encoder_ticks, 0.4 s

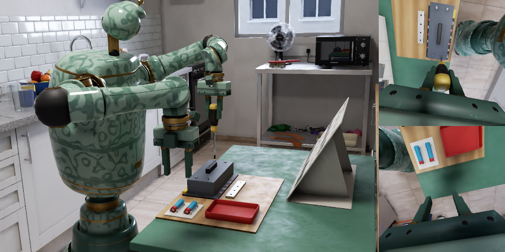R joints 117 73 -103 121 -119 109 -72, 417 -338 177, 0 1 -100, 99 -11 0, 50. L joints 122 34 -99 117 -101 99 -52, 412 101 232, -1 -5 -100, -98 20 0, 29. Torso joints 276. Base. Camera 768 -1375 568, -28 93 -24, 96 28 -3
3380,2876,871,3420,693,3286,1234,50,3440,2433,924,3374,900,3176,1460,29,276,0,0,2048

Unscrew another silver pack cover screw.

3383,2877,872,3421,693,3288,1233,50,3475,2414,884,3354,945,3165,838,19,275,0,0,2048
